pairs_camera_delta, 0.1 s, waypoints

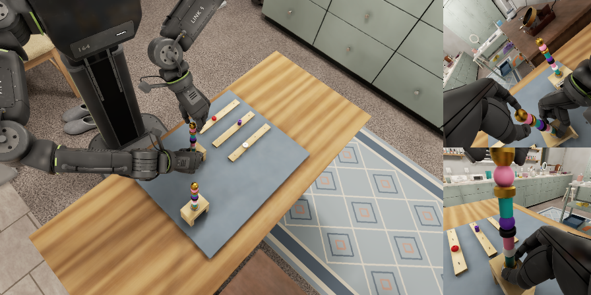R -85 16 913, 8 -17 98, 98 20 -5, 8, tips 17 23 104, 14 49 104, 5 38 52, -8 36 47, -18 35 43. L -77 -61 794, -8 49 87, -76 -59 27, 14, tips 12 -21 104, 13 -59 106, 5 -36 61, -9 -33 54, -18 -33 49. Base. Camera 892, 7 -49 -87

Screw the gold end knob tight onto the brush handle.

R: position x=-2 y=+3 z=+7 rotation rx=-0.2 ry=-1.3 rz=+0.4 grip=-8 thumb thumb_x=-3 thumb_y=+15 thumb_z=-4 index index_x=+1 index_y=-12 index_z=-5 middle middle_x=+0 middle_y=+0 middle_z=+0 ring ring_x=+0 ring_y=+0 ring_z=+0 little little_x=+1 little_y=-1 little_z=+1 | L: position x=+1 y=+0 z=+0 rotation rx=+4.5 ry=-27.3 rz=-49.3 grip=-1 thumb thumb_x=+0 thumb_y=-1 thumb_z=+0 index index_x=+0 index_y=+0 index_z=+0 middle middle_x=+0 middle_y=+0 middle_z=+0 ring ring_x=+0 ring_y=+0 ring_z=+0 little little_x=+0 little_y=+0 little_z=+0 | base forward=+0 left=+0 turn_left=+0.0
